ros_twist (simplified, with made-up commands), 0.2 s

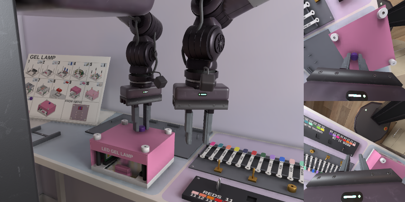R 275 -119 143, 0 1 -100, -65 76 0, 27. L 327 93 104, -1 0 -100, -94 33 1, 23. Base. Camera -205 -376 375, 75 61 -27, 63 -78 1

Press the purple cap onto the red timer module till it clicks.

right_twist: {linear: {x: 0.000, y: 0.000, z: 0.000}, angular: {x: 0.00, y: 0.00, z: 0.00}}
right_gripper: {position: 0.027}
left_twist: {linear: {x: 0.000, y: 0.000, z: 0.000}, angular: {x: 0.00, y: 0.00, z: 0.00}}
left_gripper: {position: 0.038}
cmd_vel: {linear: {x: 0.000, y: 0.000}, angular: {z: 0.00}}
